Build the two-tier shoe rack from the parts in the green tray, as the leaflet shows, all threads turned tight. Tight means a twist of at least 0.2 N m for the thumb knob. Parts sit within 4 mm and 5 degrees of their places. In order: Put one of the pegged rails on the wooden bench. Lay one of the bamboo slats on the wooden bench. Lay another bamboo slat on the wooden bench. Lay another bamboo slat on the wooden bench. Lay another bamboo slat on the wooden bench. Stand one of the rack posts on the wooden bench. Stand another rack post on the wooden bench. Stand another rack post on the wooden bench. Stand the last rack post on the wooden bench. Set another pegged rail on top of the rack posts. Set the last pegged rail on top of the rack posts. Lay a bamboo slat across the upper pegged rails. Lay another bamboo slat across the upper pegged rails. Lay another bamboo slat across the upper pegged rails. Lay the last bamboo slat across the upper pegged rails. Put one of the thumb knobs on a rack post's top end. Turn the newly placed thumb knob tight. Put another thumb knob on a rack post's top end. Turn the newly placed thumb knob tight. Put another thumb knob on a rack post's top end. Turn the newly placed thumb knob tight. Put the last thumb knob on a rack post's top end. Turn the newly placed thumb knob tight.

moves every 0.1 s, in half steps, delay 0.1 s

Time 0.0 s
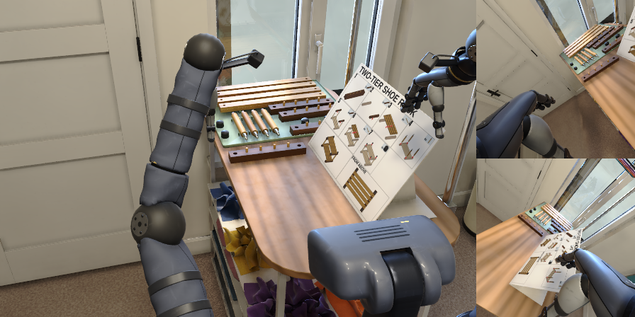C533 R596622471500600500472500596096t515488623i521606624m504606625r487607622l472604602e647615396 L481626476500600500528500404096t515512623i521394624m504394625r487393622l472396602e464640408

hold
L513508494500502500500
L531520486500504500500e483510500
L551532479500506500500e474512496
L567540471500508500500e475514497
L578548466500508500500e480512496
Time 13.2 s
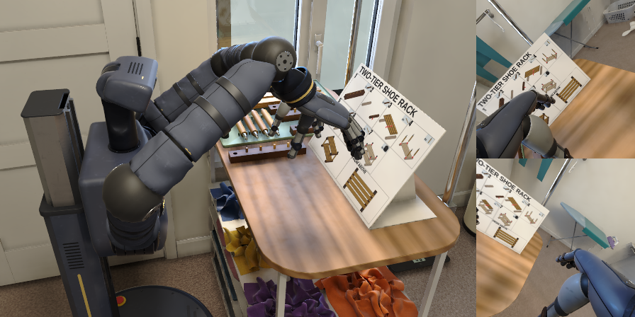C533 R538622438500600500599500513096t515488623i521606624m504606625r487607622l472604602e458615400 L535653510500600501400500504096t515512623i521394624m504394625r487393622l472396602e489636585

B499499447
B500499453
R499500502 L499500502 B500499458
R501500503 B499499464
B499499470
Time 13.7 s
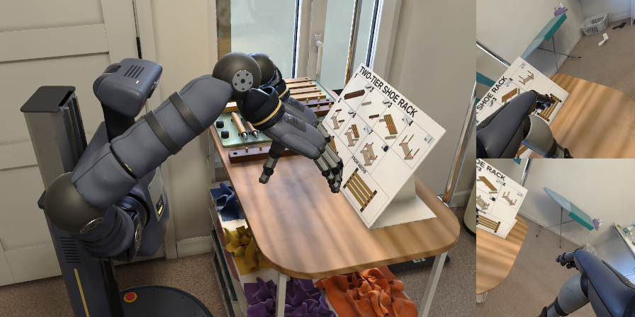C533 R524622417500600500600500495096t515488623i521606624m504606625r487607622l472604602e437615393 L534654488500600501403500522096t515512623i521394624m504394625r487393622l472396602e504636570

B499499476
R501498503 B499499483
R503500503 L501500503 B500499489
hold
L501500503
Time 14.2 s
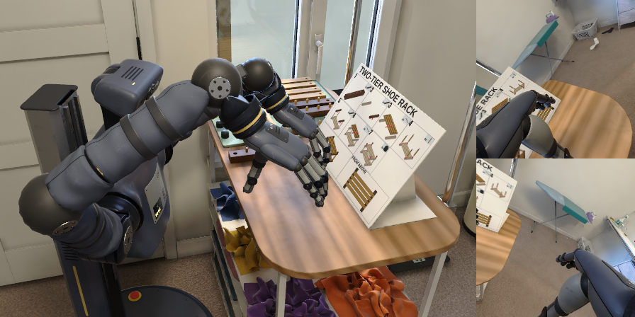C533 R518622410500600500599500488096t515488623i521606624m504606625r487607622l472604602e428615392 L533653480500600500404500529096t515512623i521394624m504394625r487393622l472396602e509636562

hold
hold
hold
hold
R500498500 L500498500 B500500500
R500492500e500494500 L500494500e500494500
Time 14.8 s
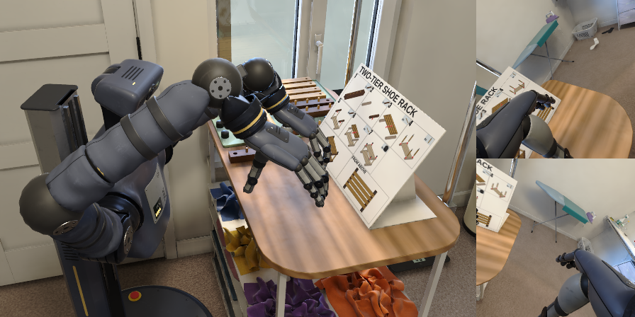C533 R518622410500600500599500488096t515488623i521606624m504606625r487607622l472604602e428615392 L533653481500600500404500529096t515512623i521394624m504394625r487393622l472396602e509636563

R499486502e500486500 L500486500e500484500
R499478502e498476499 L500476500e500476500
R500470500e498470499 L499468502e500470500
R500462500e500462500 L497462501e500464500
R500456500e502458501 L500456500e500458500
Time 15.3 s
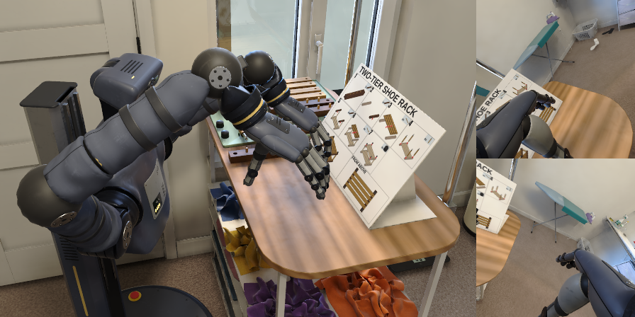C533 R518617410500600500599500488096t515488623i521606624m504606625r487607622l472604602e428610392 L533648481500600500404500529096t515512623i521394624m504394625r487393622l472396602e509631563

R500448500e503454503 L500450500e499454497
R500448500e503454503 L500450500e499454497
R500452500e501456503 L500452500e498454499
R500458500e500458500 L500456500e500456500
R498460499e498458499 L500460500e500458500
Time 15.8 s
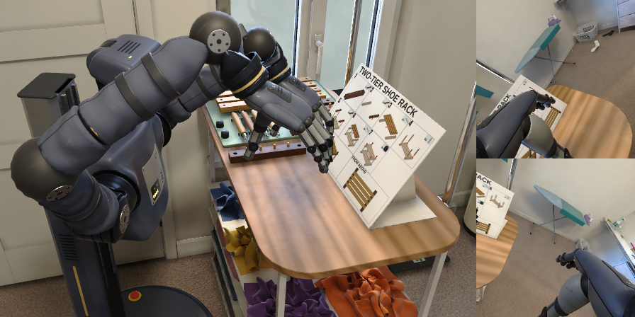C533 R518604410500600500599500488096t515488623i521606624m504606625r487607622l472604602e429598393 L533636481500600500404500529096t515512623i521394624m504394625r487393622l472396602e509619562

R498458499e498458499 L500460500e500458500
R500456500e500458500 L500456500e500458500
R499458502e501458498 L499458502e500458500
R499458502e500458500 L499458502e500458500
R500460500e500458500 L500460500e500460500
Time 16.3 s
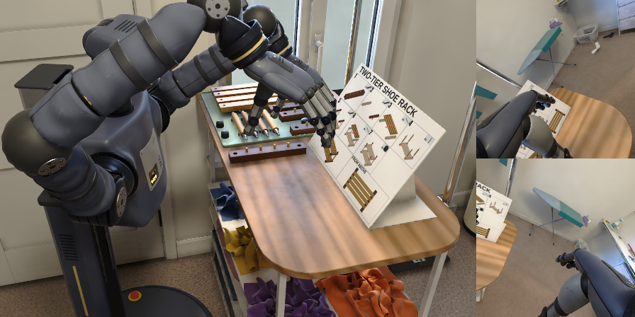C533 R518592410500600500599500488096t515488623i521606624m504606625r487607622l472604602e429587393 L533624481500600500404500529096t515512623i521394624m504394625r487393622l472396602e509608562

R500458500e500458500 L498456499e501458498
R500458500e500458500 L498458499e500458500
R500460500e500458500 L500460500e500458500
R500458500e500458500 L500458500e500458500
R500458500e500458500 L500458500e500458500
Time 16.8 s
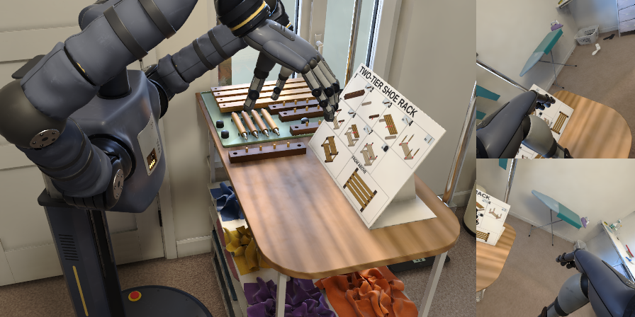C533 R518581410500600500599500488096t515488623i521606624m504606625r487607622l472604602e429575393 L533613481500600500404500529096t515512623i521394624m504394625r487393622l472396602e509597562

R500456500e500458500 L500458500e500458500
R499458502e500458500 L500460500e500458500
R499458502e500458500 L499458502e500458500
R500458500e500458500 L499456502e500458500
R500456500e500458500 L500456500e500458500
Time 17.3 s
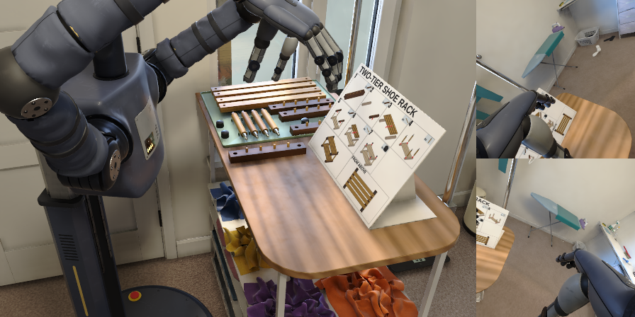C533 R518570410500600500599500488096t515488623i521606624m504606625r487607622l472604602e429564393 L533602481500600501404500529096t515512623i521394624m504394625r487393622l472396602e509585562

R500458500e500458500 L500458500e500458500
R500460500e498460499 L500460500e500458500
R500458500e500460500 L500458500e500458500
R500460500e499460497 L500460500e500460500
R499460502e498458499 L500460500e500460500
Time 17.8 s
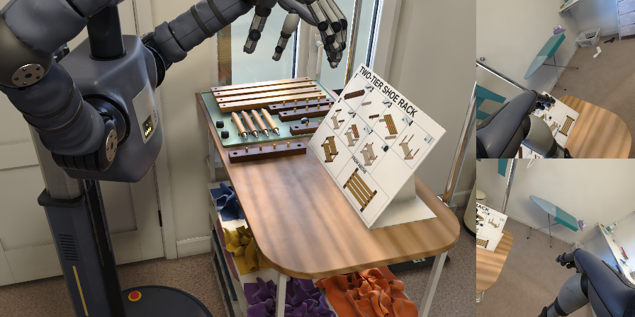C533 R518558410500600500599500488096t515488623i521606624m504606625r487607622l472604602e429553393 L533590481500600500404500529096t515512623i521394624m504394625r487393622l472396602e509574562

R498460499e498460499 L500460500e500460500
R498460499e500460500 L499460502e500460500
R500460500e501460498 L499462502e500460500
R499464502e499460497 L500466500e501462503
R499474502e496466494 L500472500e503466503
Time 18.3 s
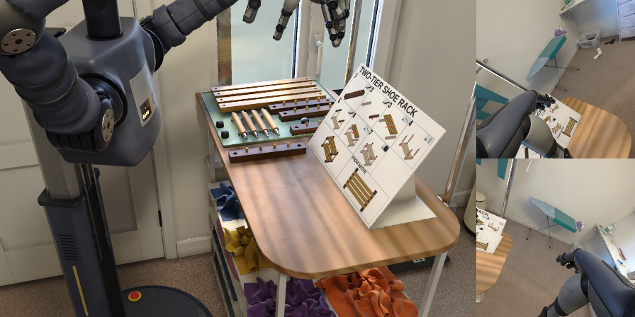C533 R518548410500600500599500488096t515488623i521606624m504606625r487607622l472604602e429542393 L533579481500600500404500529096t515512623i521394624m504394625r487393622l472396602e509563562

R500482500e497476497 L500480500e502478501
R500488500e500488500 L500490500e500488500
hold
hold
hold
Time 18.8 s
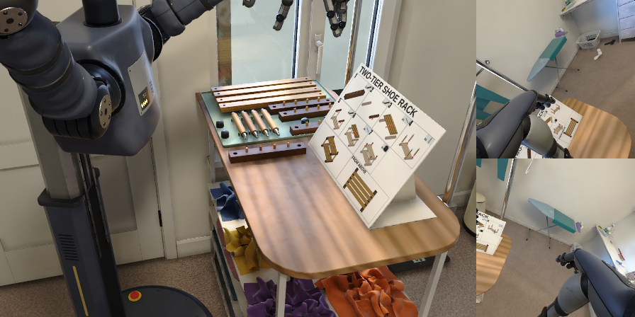C533 R518543410500600500599500488096t515488623i521606624m504606625r487607622l472604602e428536392 L533575480500600501404500529096t515512623i521394624m504394625r487393622l472396602e509558563

hold
Li501500500r500507501l500501500
R500500500 Li502500500m501500500r500533498l502518507
Lm502500500r502561474l505549500
Li502500500r502554453l507562474
Lr504529453l505542454
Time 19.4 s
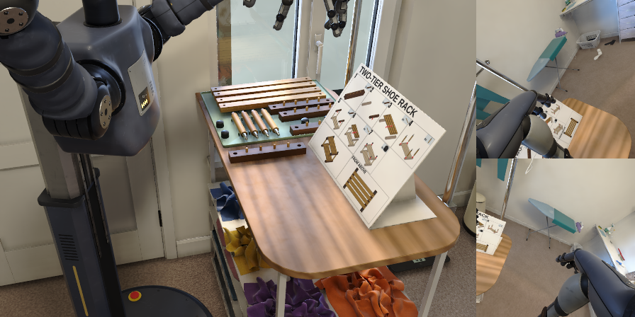C533 R518543410500600500599500488096t515488623i521606624m504606625r487607622l472604602e428536392 L533575481500600500404500529096t515512623i523395624m505394625r486432617l473419609e509558563

Lr502506474l503513462
Lr500501491l501500483
Lr500500495l501500494
R500508494502498501500 L502492507500504500500t500493501i500510501m500508500r500499496l500500496
R501528481507496505500e513530467 L506478522500510500500t500488501i500515501m500512500r500499497
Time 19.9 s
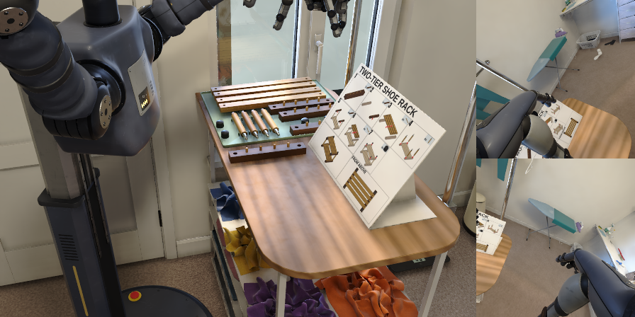C533 R518543410500600500599500488096t515488623i521606624m504606625r487607622l472604602e428536392 L533575481500600500404500529096t515512623i524395624m506394625r490461569l479461562e509558563

R503552465513494510500 L513476544500516500500t500488501i500513500m500512500
R506574451519494512500 L520496568500520500500t500488500i500511500m500512500
R505588448521492513500 L526522586500522500500t500487500i500512500m500512500
R502594451523490513500 L527536595500522500500t500487500i500512500m500512500
R496596455525490514500 L523544595499520502500t500488500i500505500m500512500
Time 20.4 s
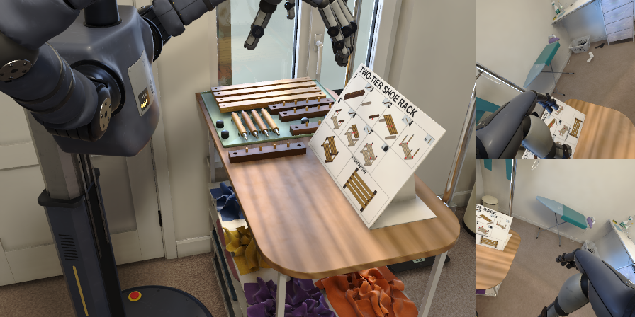C533 R519559401492599513599509494096t515488623i521606624m504606625r487607622l472604602e431548381 L537574494500600501410500543064t515494624i524416626m506413625r490460566l479461559e510563577

R491598458523492511500 L520550592499520502500t500496500i500505500m500505500e485560593
R486600458523492511500 L519552589500518500500t500497500i500503500m500504500e476556589
R482602463524492510500 L518554586500518500500t500501500i500501500m500501500
R478602468524494510500 L518558586500516500500t500496500i500502500m500504500r500500499
R477600472524494510500 L518560586500516500500t500498500i500501500m500501500r499500500
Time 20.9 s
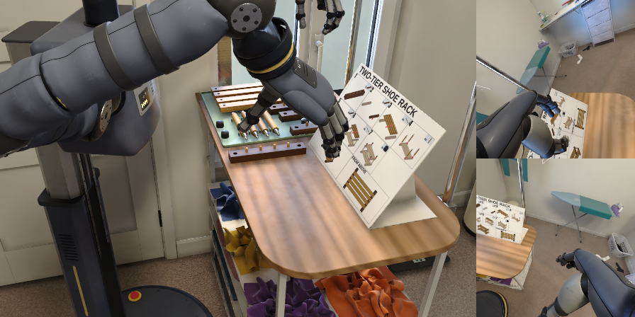C533 R516585390479592533598520506096t515488623i521606624m504606625r487607622l472604602e429568368 L543587519500600500419500559045t515484624i524424625m506423625r490460566l479461559e505579601

R473600476525494508500 L518560586500516500500t500496500i500502500m500502500r499500500
R466602482525496508500 L518560586502516501500t500499500i500499500m500499500r500500501
R460602486523496507500 L516560584502516501500i500499500
R457598489524498505500 L515562583500514500500t500501500
R453598494526498506500 L515564583500514500500e443528546
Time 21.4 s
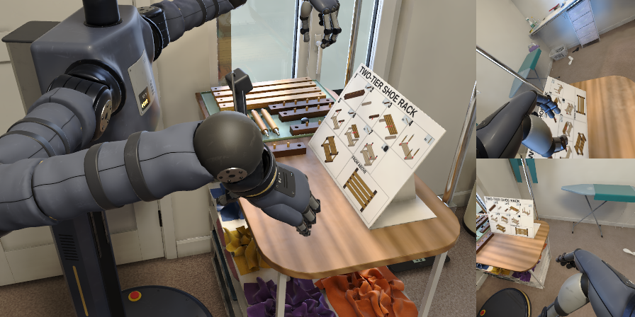C533 R507613385471580552596524516096t515488623i521606624m504606625r487607622l472604602e423593362 L548604542500600500429500570041t515481624i524425625m506425625r490460566l478461559e493594618

R449596499526500506500e463624513 L516564584500514500500
R445594504525500503500e461618523 L516564584500516500500
R441590507525502503500e454610534 L515566581500516500500
R439588513525502503500e451602543 L515566581500514500500
R435586517523504502500e446590550 L517566582500514500500
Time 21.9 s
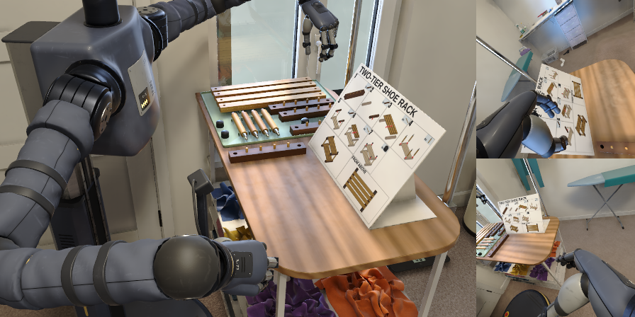C533 R493638386469564570595523521096t515488623i521606624m504606625r487607622l472604602e412626366 L552621564500600500439500579042t515482624i524425625m506424625r490460566l478461559e479601628

R431582522523504501500e439578556 L518568580500514500500
R428576525523506501500 L517568578500514500500
R426572531523508501500 L517570578500516500500
R423568536523510501500 L517572578500516500500
R421562542522512500500 L517572576500514500500
